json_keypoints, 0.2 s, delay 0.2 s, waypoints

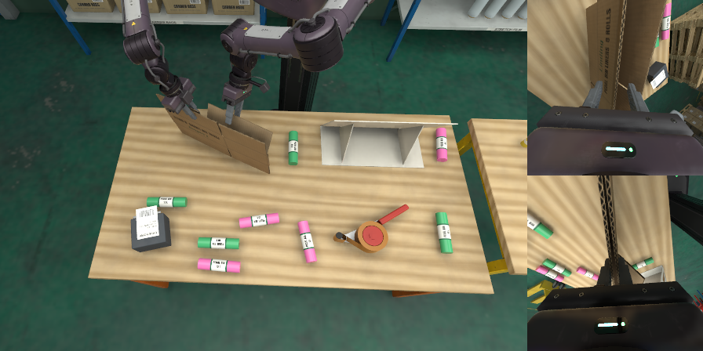R 487 -111 266, -11 33 -94, -99 -9 9, 11. L 431 15 275, 47 4 -88, 88 4 47, 45. Base. Camera 884 439 1153, -34 -23 -91, -54 84 -1
{"right": {"points": [499.9, -150.2, 378.2, 502.1, -109.4, 264.3, 471.0, -112.3, 267.0]}, "left": {"points": [374.7, 11.0, 381.2, 459.9, 16.5, 290.8, 402.3, 14.0, 260.0]}, "base": [0.0, 0.0, 0.000]}

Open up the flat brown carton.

{"right": {"points": [499.8, -150.3, 379.5, 496.4, -110.0, 266.1, 476.5, -111.8, 267.8]}, "left": {"points": [376.4, 10.8, 373.2, 455.5, 18.1, 279.7, 411.2, 16.0, 255.7]}, "base": [0.0, -0.2, 0.000]}
